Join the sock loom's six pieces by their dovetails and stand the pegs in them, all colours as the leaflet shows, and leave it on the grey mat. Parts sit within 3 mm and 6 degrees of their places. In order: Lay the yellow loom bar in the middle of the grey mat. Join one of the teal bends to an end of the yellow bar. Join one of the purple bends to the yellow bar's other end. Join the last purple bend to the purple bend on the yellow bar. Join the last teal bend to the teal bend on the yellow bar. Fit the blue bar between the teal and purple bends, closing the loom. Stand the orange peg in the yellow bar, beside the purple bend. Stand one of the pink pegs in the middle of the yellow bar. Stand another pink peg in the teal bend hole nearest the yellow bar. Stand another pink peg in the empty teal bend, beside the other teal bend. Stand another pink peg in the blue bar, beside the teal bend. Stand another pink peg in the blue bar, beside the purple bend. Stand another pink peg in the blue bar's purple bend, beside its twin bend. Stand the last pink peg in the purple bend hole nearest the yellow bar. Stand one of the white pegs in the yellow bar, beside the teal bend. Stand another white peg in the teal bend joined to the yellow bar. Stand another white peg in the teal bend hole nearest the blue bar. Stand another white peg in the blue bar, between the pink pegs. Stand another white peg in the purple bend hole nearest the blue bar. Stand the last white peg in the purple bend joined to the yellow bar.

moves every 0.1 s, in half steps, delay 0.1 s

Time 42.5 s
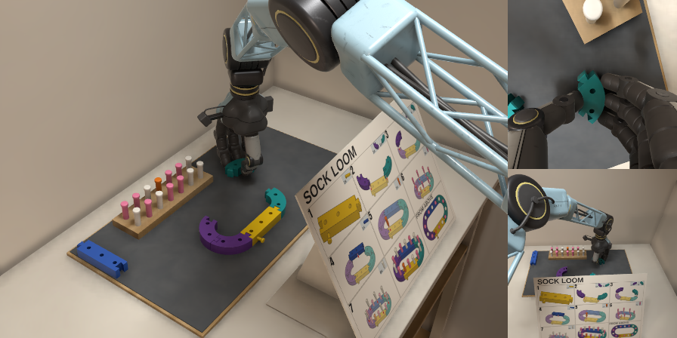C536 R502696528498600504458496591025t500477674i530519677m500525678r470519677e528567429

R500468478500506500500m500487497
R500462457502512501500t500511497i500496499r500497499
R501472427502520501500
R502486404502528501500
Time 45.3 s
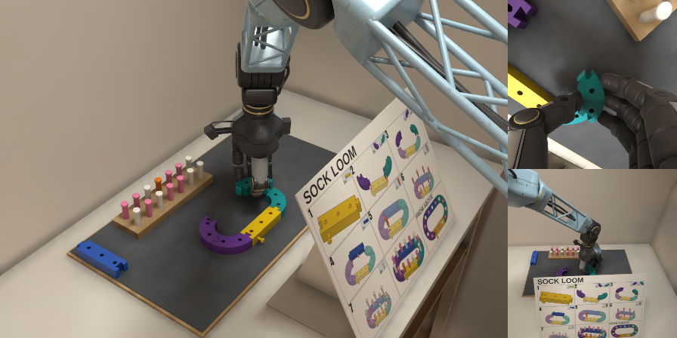C536 R509691504499600508485492599025t500477675i530519677m500525679r470519677e523546411

R501502503
R499502502
R498504499
hold
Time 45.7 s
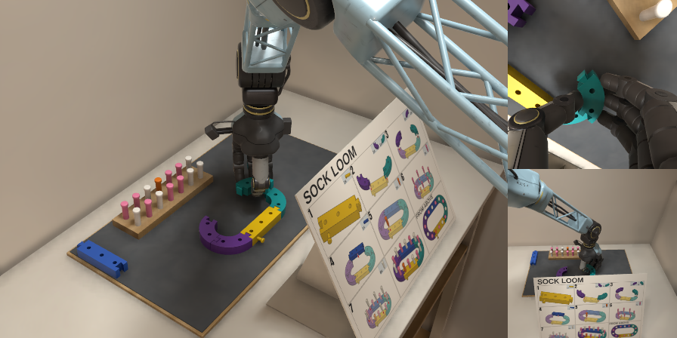C536 R509691504499600508485492599025t500477675i530519677m500525679r470519677e523547412

Rt500510497m500487496r500496499
hold
hold
R500506500500502500500
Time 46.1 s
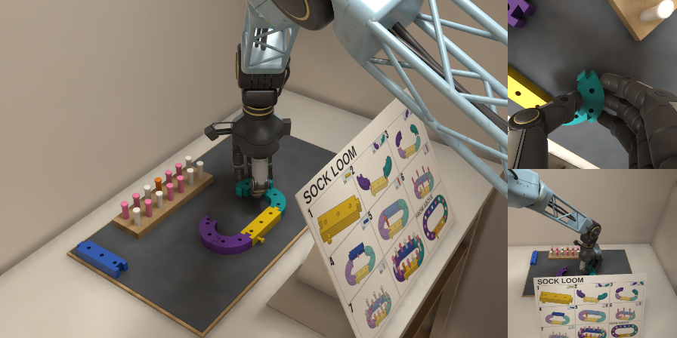C536 R509692504499600508485492599025t500477675i530518677m500525678r470518677e522547412

R500514500
R500518500
R499514502t500508497i500497499m500490497r500498499
R500510500t500503499i500499500m500497499r500499500
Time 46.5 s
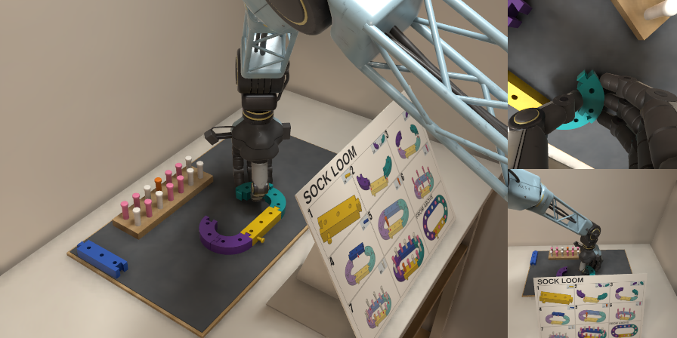C536 R509695504499600508486492599025t500476675i530518677m500525678r470518677e522549413

R500510500t500499500i500501500m500501500r500501500
hold
Rt500499500i500501500m500501500r500501500
Rt500499500i500501500m500501500r500501500
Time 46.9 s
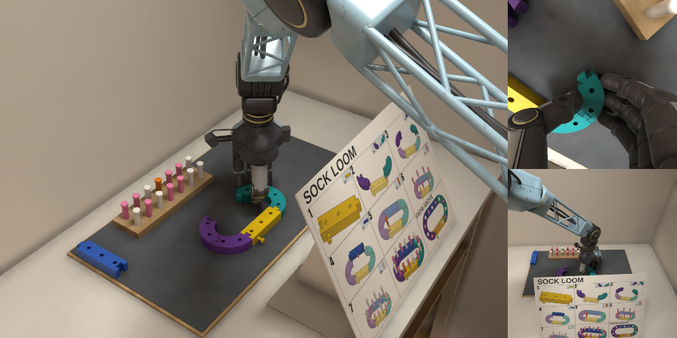C536 R509696504499600508486492599028t500475675i530520677m500526679r470519677e522549413

Rt500497500i500503500m500503500r500503500
Rt500492500i500508500m500506499r500509500
R500500500t500490501i500509501r500509501
R500494500t500489501m500502500r500508501
R500484500t500491501i500504501
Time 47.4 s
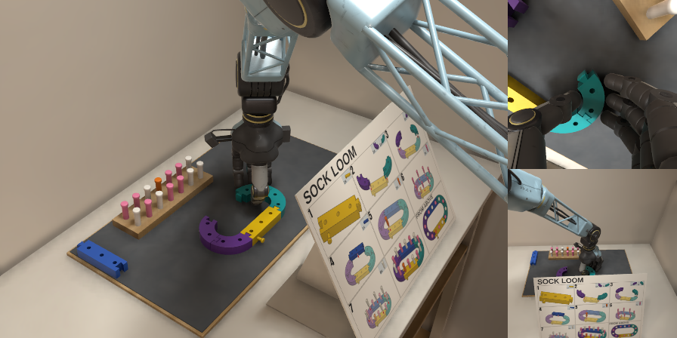C536 R509696504499600508486492599039t500470675i530527678m500532678r470527677e522549413

R499458497t500496500i500502500m500499500
R493434495500502500500t500501500
R475422481500508500500t500503500i500501500e490460455
R456430465498514499500e475470443
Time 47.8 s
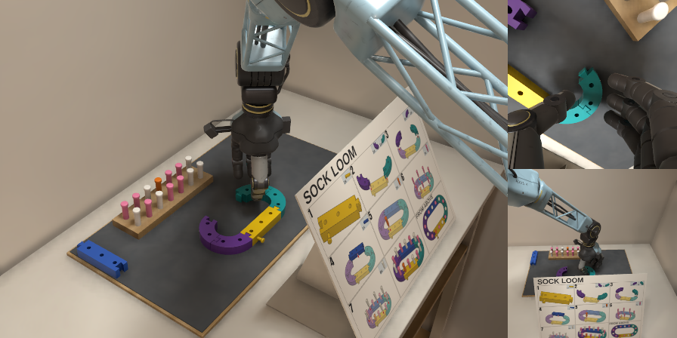C536 R508686504499600508487492599043t500464676i530530678m500531678r470530678e522542408

R425452444498522499500t500502500
R406474433498528499500
R395492424498532499500t500501500
R392498420498532499500
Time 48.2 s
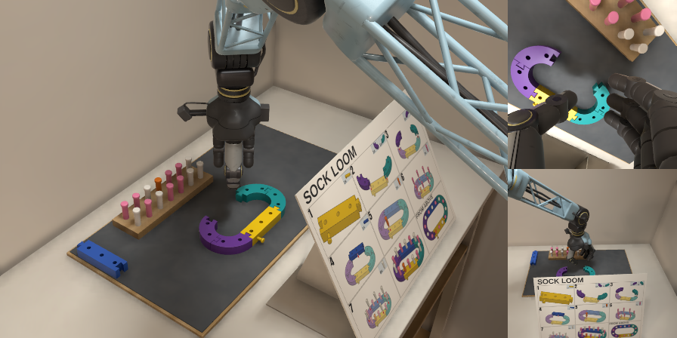C536 R493678493500600507503493600041t500467676i530530678m500531678r470530678e514541394

R392500419497532501500e447526427
R392500420497532501500e449530428
R392502420497532501500e454532432
R392500420497532501500
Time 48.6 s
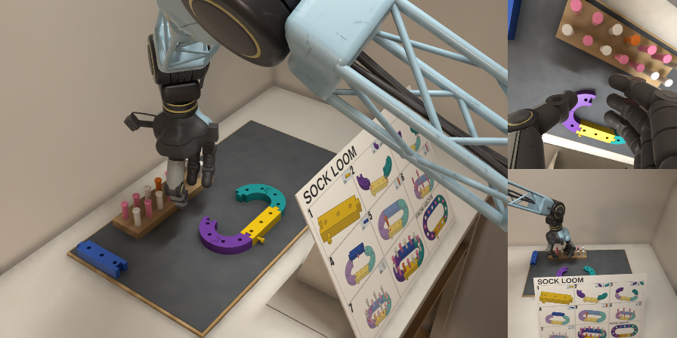C536 R471677476502600506526494596040t500467676i530530678m500531678r470530678e503546379

R396506420497532501500
R395514422497530501500
R405536430497528501500
R418548442499524502500e466560465
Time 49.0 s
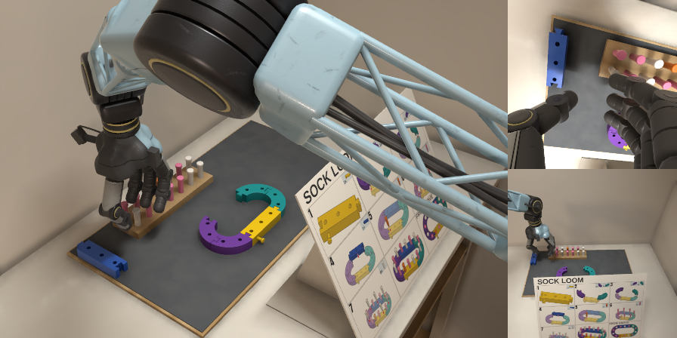C536 R449679460502600504547495588040t500467676i530530678m500531678r470530678e496555369

R447546460499516502500
R470530477499508502500
R492514493
R498504499
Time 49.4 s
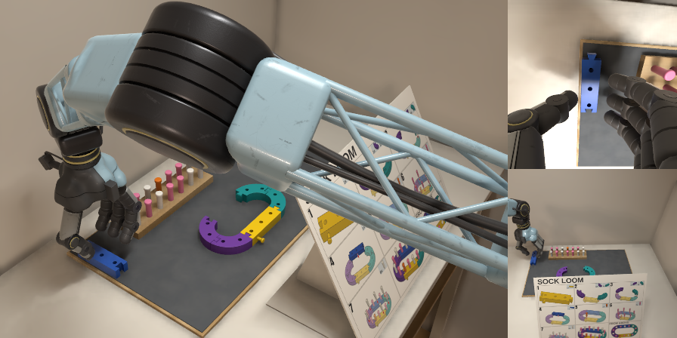C536 R440687453503600503556496583040t500467676i530530678m500531678r470530678e493562366

hold
hold
hold
hold
R501510503
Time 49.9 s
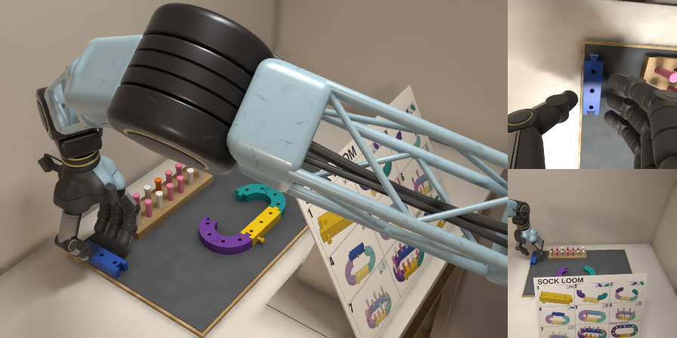C536 R440688453502600503556496583040t500467676i530530678m500531678r470530678e493562366

R501520503500502500500
R501528503
R500528500
R502526501
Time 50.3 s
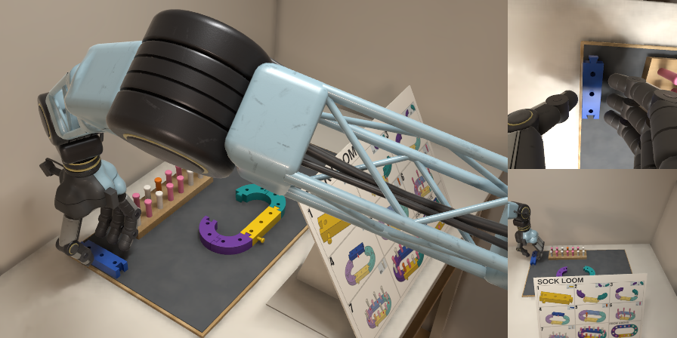C536 R440692454502600503557496582040t500467676i530530678m500531678r470530678e492565367

R502520501t500502500i500498500m500498500r500499500
R500514500t500505500i500495500m500495500r500495500
R500508500t500508500i500492500m500491500r500492500
Rt500511500i500490500m500489500r500490500
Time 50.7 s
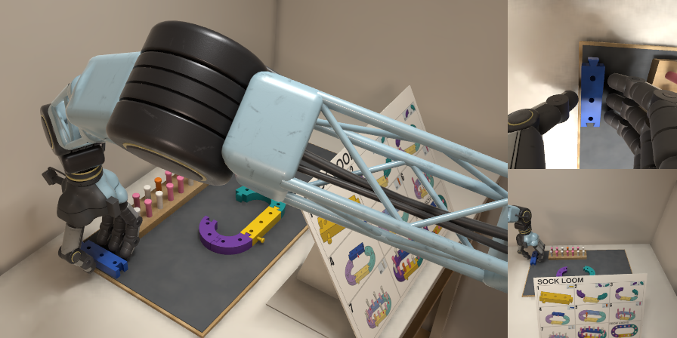C536 R440695454502600503557496582035t500470676i530527678m500528678r470528678e492567368

Rt500503499i500498500m500498500r500499500
Rt500508498i500497499m500498499r500498499
Rt500513495i500495498m500495498r500495498
Rt500514495i500494498m500494498r500493498
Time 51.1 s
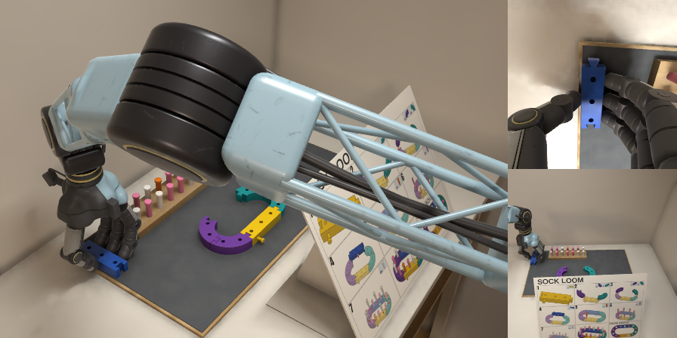C536 R440696454502600503557496582026t500474676i530523678m500524678r470524678e492567368

R500498500t500514495i500492498m500492498r500492498
R500492500r500491498
R502482501500498500500
R512458507500490500500
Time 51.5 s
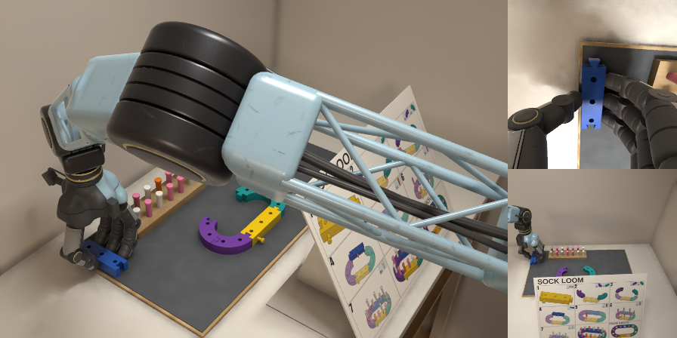C536 R440694454502600503556496583025t500475675i530523678m500523678r470523678e492566368

R525438519502480501500
R550426537502460501500e529430514
R572432552501442503500e541422533
R585452562499432502500
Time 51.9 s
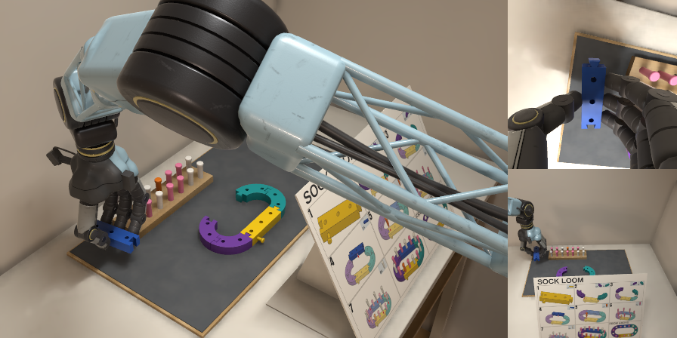C536 R449682460500600504533496594025t500475675i530523678m500523678r470523678e498553371

R589474563499430502500
R588492561500428500500
R585496562500428500500
R587498563499428502500
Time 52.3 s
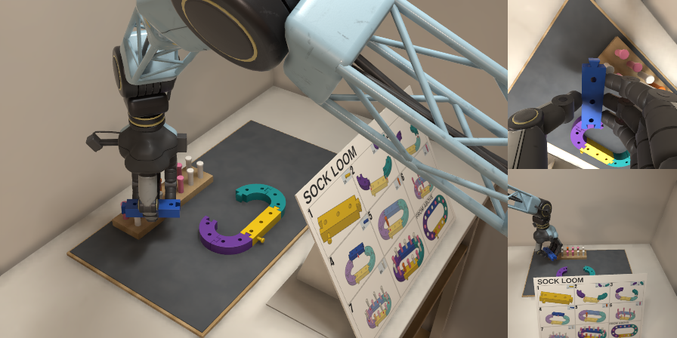C536 R466678472497600504483496598025t500475675i530523678m500523678r470523678e509541385

R588504565499428502500e560474582
R590508566499428502500e562482583
R587522563497430501500e560496586
R582540560497432501500e557510589
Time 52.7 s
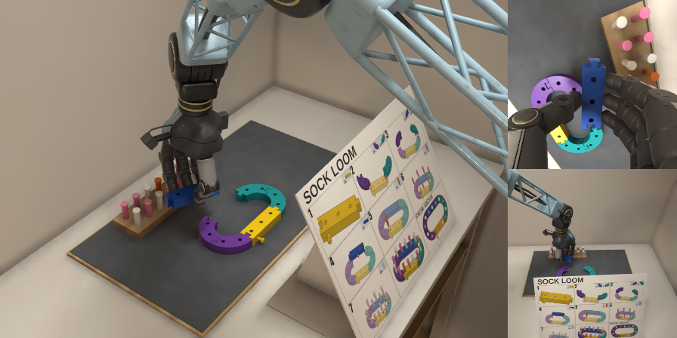C536 R484680485494600500437496578025t500475675i530523678m500523678r470523678e521537402

R567548548497446501500e544520573
R540538529499466502500
R517520511
R506506502500496500500
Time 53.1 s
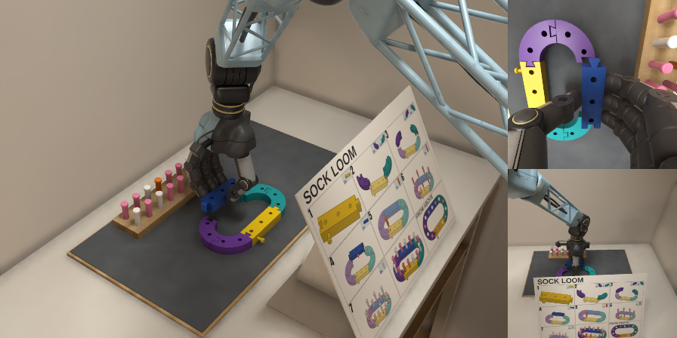C536 R493688492493600498419496558025t500475675i530523678m500523678r470523678e528541413

hold
hold
R506500496504500501500
R510502491504498501500
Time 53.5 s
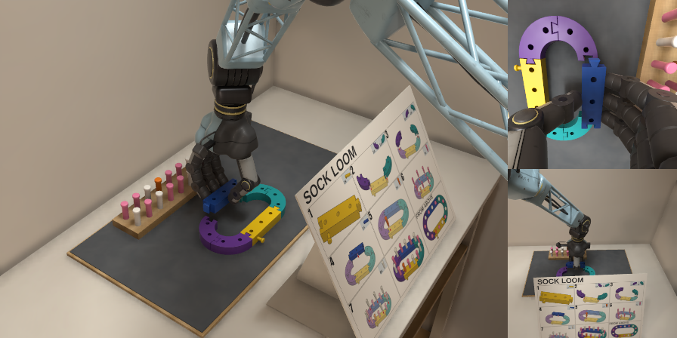C536 R494688492493600498418496558025t500475675i530523678m500523678r470523678e528540413

R508504490504498501500
R504506495
R501508498
R500506500
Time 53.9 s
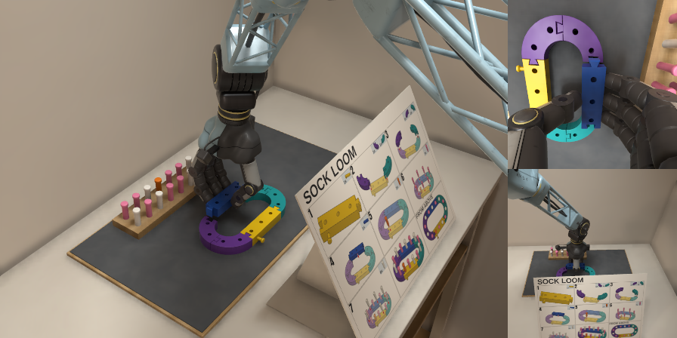C536 R495689490493600500418494557025t500475675i530523678m500523678r470523678e528539413

hold
R498502499
R501502498
R503502499
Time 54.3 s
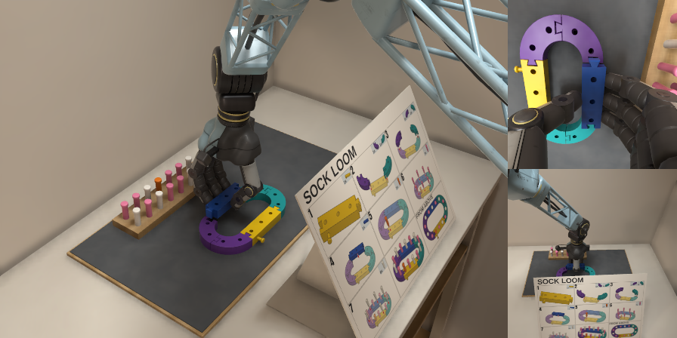C536 R495690490493600500418494557025t500475675i530523678m500523678r470523678e528540413

R504500501
R500500504
hold
R497502501
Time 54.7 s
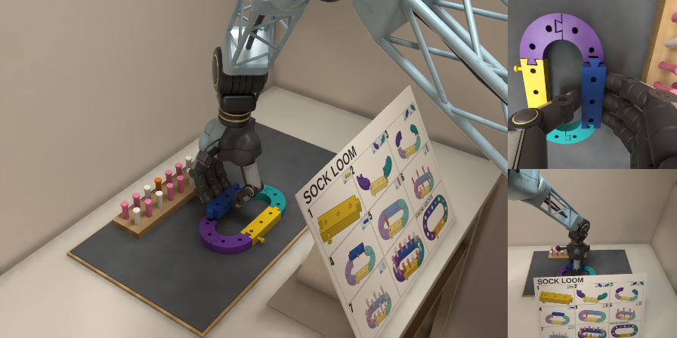C536 R495690491493600500418494557025t500475675i530523678m500523678r470523678e528540413

R499502497
R501504498
hold
R500500500499500502500
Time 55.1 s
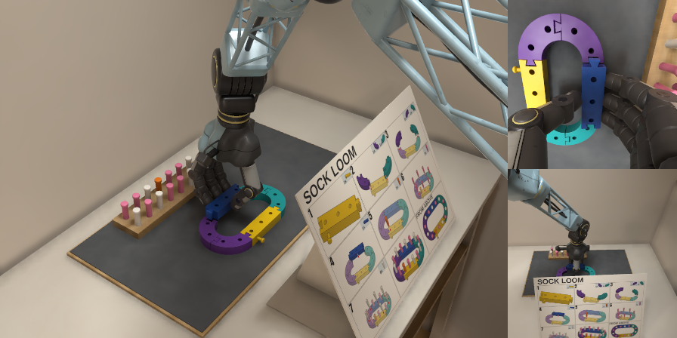C536 R495691491493600500418494557025t500475675i530523678m500523678r470523678e528540413

hold
hold
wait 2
R502500501502500501500
R502500501504500501500
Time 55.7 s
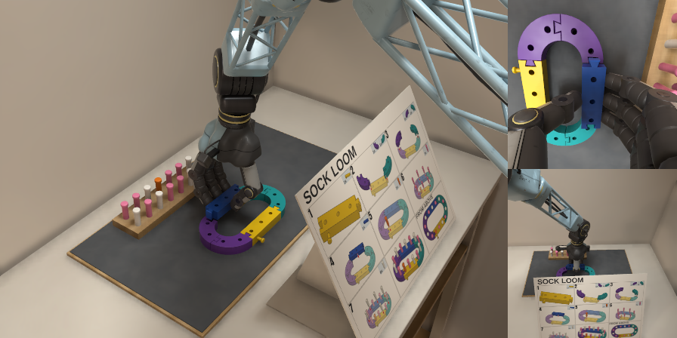C536 R495691491492600499418494557025t500475675i530523678m500523678r470523678e529540414

hold
R500500500503498499500
R499500497
hold
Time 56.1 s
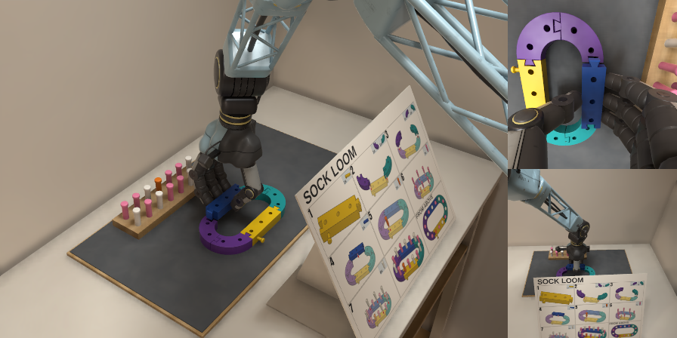C536 R495691491492600501418493556025t500475675i530523678m500523678r470523678e528540413

R499500497503502499500t500512496i500491497m500492497r500492497
hold
R498500499501502498500
R500500500503500499500
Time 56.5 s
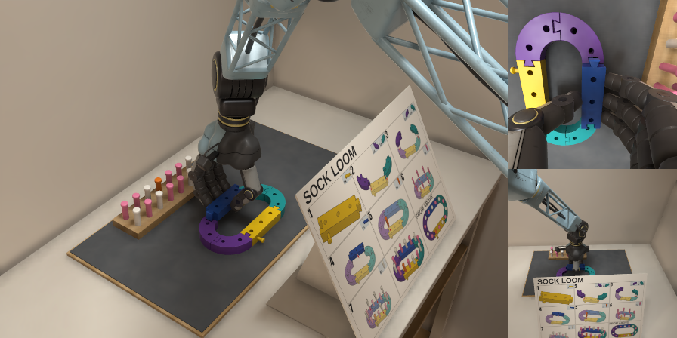C536 R495691490493600503418492557025t500475675i530523678m500523678r470523678e528540412

R498502499503498497500
R499502497
hold
hold
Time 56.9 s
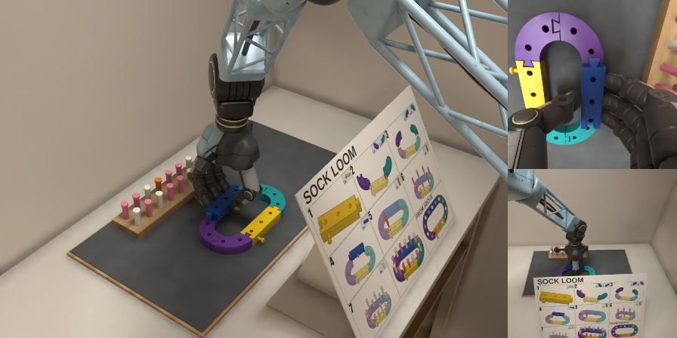C536 R494691490494600504418493556025t500475675i530522678m500523678r470523678e526540411

hold
hold
hold
R500506500
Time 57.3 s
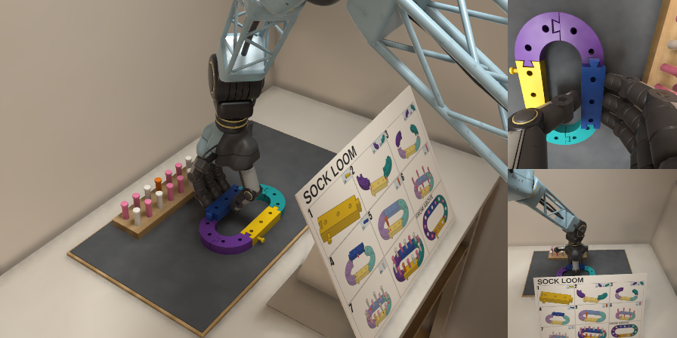C536 R495692490494600504418493556025t500475675i530522678m500523678r470523678e526540411

R498514499499500497500
R498518499
R498516499t500510497i500494498m500495498r500494498
R499510502t500503499i500498499m500498499r500498499
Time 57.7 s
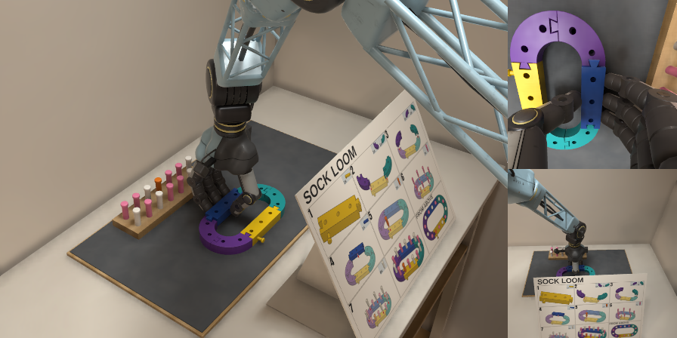C536 R494695490495600504417494556025t500474675i530523678m500523678r470523678e525543411

R499508502t500499500i500501500m500501500r500501500
R500506500
Ri500501500m500501500r500501500
Rt500499500i500501500m500501500r500501500
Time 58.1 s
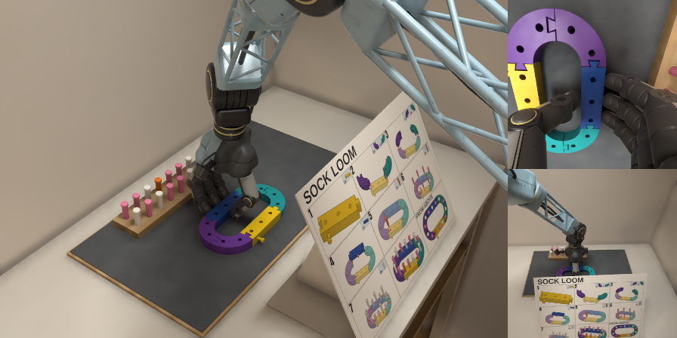C536 R494696490495600504417494556028t500473676i530524678m500524678r470524678e525543412

Rt500497500i500503500m500503500r500503500
R500500500t500494500i500507500m500506500r500506500
Rt500493500i500506500
R500496500t500493500i500504500
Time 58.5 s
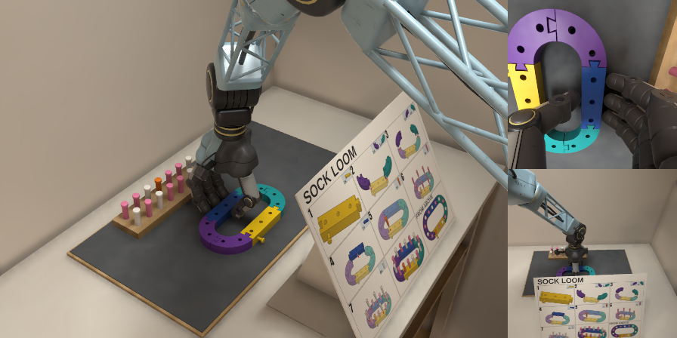C536 R494696490495600504417494556037t500469676i530529678m500529678r470529678e525543412

R500488500t500494500
R500468500t500498500
R497448501498496499500t500501500
R493436502499486497500t500503500
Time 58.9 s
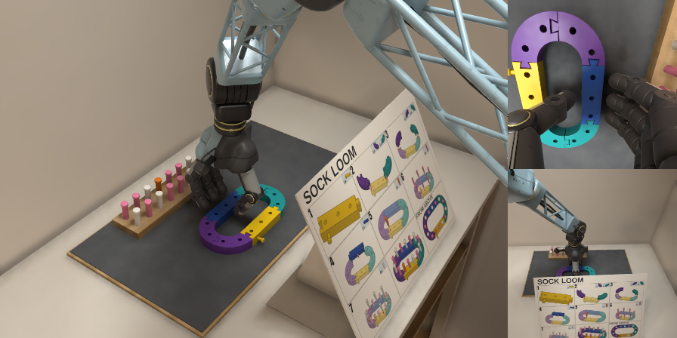C536 R494690490495600503417494555043t500465676i530531678m500530678r470531678e526540410

R487436506498472495500e504476484
R478450506496460494500
R476468507497456492500
R483488506498466495500
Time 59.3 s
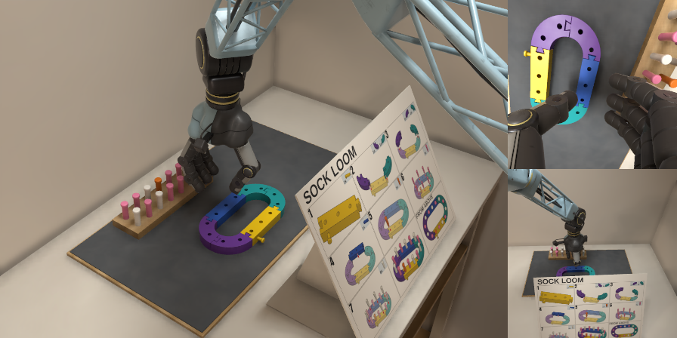C536 R491680492498600501406498534040t500467676i530531678m500531678r470531678e527537409

R490496503499480497500
R496500500499492497500
hold
R498500499
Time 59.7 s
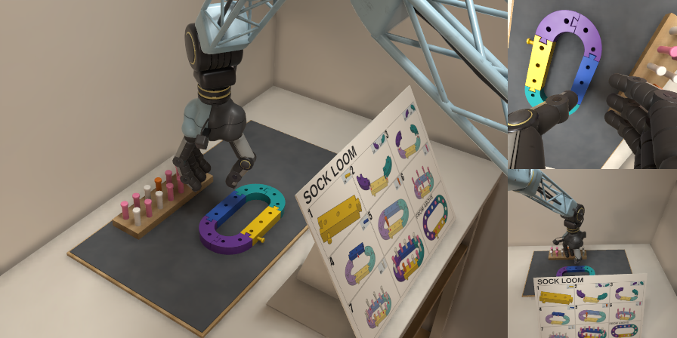C536 R489679492500600500403500525040t500467676i530531678m500531678r470531678e527538410

hold
hold
Rt500497501i500505501m500503501r500505502
Rt500487504i500521503m500517504r500523504
